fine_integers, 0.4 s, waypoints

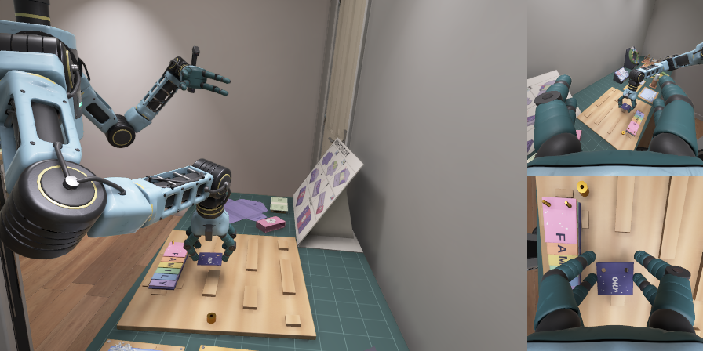R 382 -219 73, 14 32 -94, 92 -39 1, 50, tips 19 -33 131, 19 33 131, -19 34 131, -19 -35 131. L 452 76 453, 9 -98 -16, -99 -11 8, 112, tips 19 66 131, 19 -66 131, -19 -66 131, -19 66 131. Base. Camera 152 -887 481, 45 84 -29, 89 -45 7
38197,-21892,7314,-24300,-16175,-4379,5002,1857,-3317,13106,1857,3305,13097,-1857,3438,13136,-1857,-3470,13135,45185,7556,45290,14422,-12091,11391,11170,1856,6612,13103,1857,-6616,13100,-1857,-6616,13100,-1857,6615,13100,0,0,0

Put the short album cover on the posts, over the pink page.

33693,-12406,6775,-24760,-15443,-4578,5007,1857,-3390,13095,1857,3341,13100,-1857,2938,13036,-1857,-2980,13129,45185,7609,45283,14414,-12086,11404,11170,1856,6612,13103,1857,-6616,13100,-1857,-6616,13100,-1857,6616,13100,-6,8,0
